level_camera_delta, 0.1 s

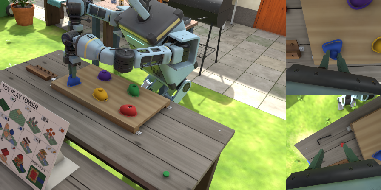R -345 729 1671, 0 100 0, 63 0 -77, 62. L -308 790 1377, 0 100 0, 63 0 -78, 24. Base. Camera 1684, 5 54 84, 100 -9 0

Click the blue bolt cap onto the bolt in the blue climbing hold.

R500500500 L500506500500500500491 B500500500
